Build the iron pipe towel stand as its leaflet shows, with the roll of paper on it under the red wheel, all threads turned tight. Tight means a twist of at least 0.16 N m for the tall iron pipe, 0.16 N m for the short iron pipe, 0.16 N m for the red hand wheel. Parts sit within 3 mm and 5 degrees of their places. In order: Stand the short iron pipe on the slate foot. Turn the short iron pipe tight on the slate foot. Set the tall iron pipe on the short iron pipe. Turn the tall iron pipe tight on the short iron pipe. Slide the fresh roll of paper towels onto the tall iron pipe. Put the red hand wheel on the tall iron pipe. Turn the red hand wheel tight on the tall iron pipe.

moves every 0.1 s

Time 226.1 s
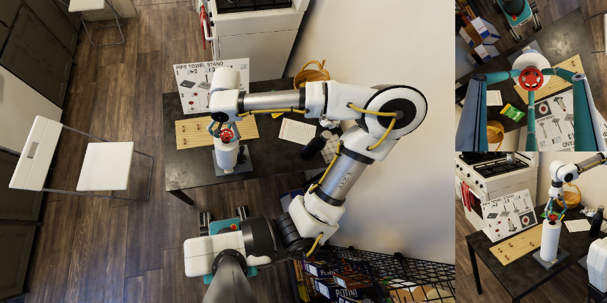C568 R500680341500600499443500582053t500467699i529515699m472517699e581585306

R499499499500578500500e502501500
R499499499500578500500e503502501
R499499499500578500500e501500500
R500499499500577500500e502501500
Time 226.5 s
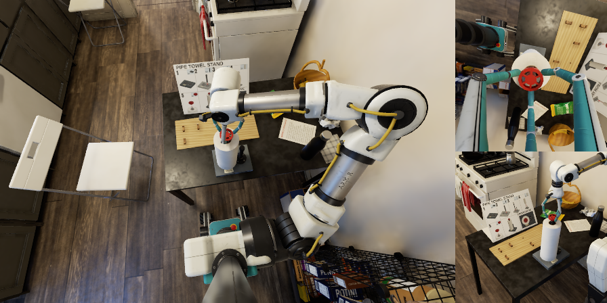C568 R500680341499600500527500596052t500467699i528516699m471516699e581584305

R500499499500576500500e503504502
R500499499500568500500
R499499499500556500500
R499498499500537500500
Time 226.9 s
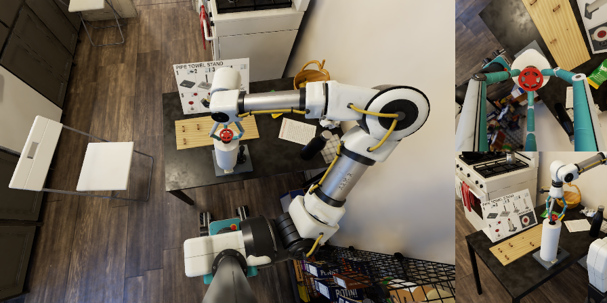C568 R500680341499600500585501553052t500467699i528516699m471516699e581584305

hold
hold
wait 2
R499499498t500508499i490494498m510494498
R499499498500498500500t500503499i497498499m503498499
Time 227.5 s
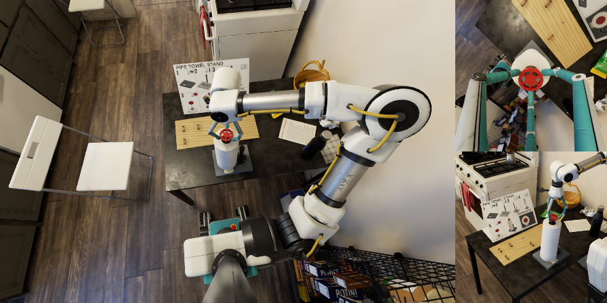C568 R500680341499600500590501544053t500467699i528516699m471516699e580582303

R499499499500496500500t500499500i501500500m499500500
R499499499500492500500t500499500i501501500m499501500
R499499499500479500500t500498500i501501500m499501500
R499499498500463500500t500498500i502501500m498501500
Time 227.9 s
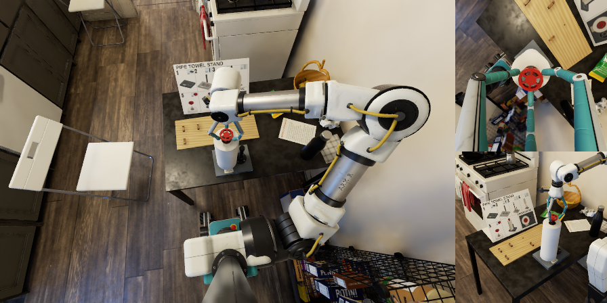C568 R500680341499600500586501551056t500465699i529517699m469517699e580583304

R499499498500446500500t500496500i504502500m497502500
R499499499500434500500i504502500m497502500e515527520
R500499499501428500500m498502500
R499499499501425500500i502501500e513528519
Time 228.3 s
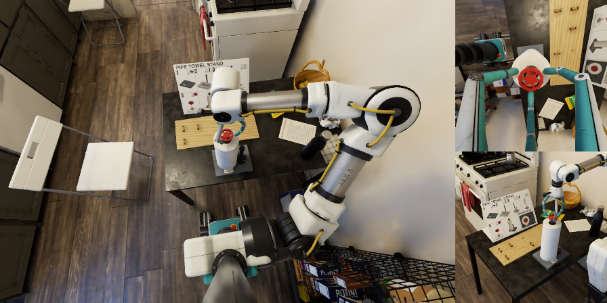C568 R500680341500600499535501593064t500461699i533519699m466519699e584591310

R499499499500424500500
R499499499500424500500e509526517
R499499499500424500500
R499499499500424500500e507524514
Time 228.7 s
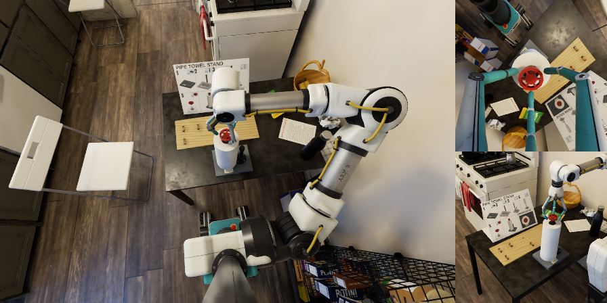C568 R500680341500600500453500588065t500461699i534520699m466519699e587600316

R499499498500423500500
R499499499500423500500e505524513
R499499499500424500500
R499499498500424500500e504522511
